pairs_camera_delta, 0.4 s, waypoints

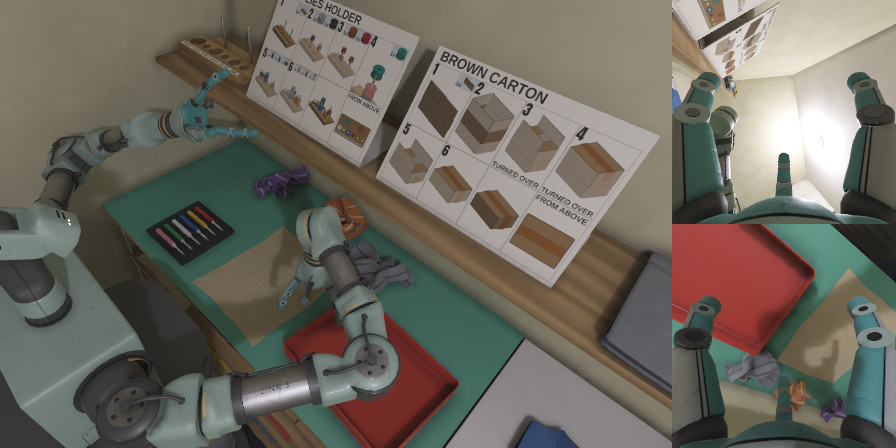R -48 173 1017, -6 70 71, -71 -53 46, 142, tips 0 -82 147, 71 41 147, -71 41 147. L -227 -236 924, 90 -5 -43, -12 -98 -14, 142, tips 0 82 147, 71 -41 147, -71 -41 147. Base. Camera 1043, 6 -70 -71

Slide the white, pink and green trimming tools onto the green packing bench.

R: position x=+0 y=+0 z=+0 rotation rx=+0.1 ry=+0.0 rz=+0.0 | L: position x=-29 y=+68 z=+95 rotation rx=+5.3 ry=-19.3 rz=+19.3 | base forward=+0 left=+0 turn_left=+0.0
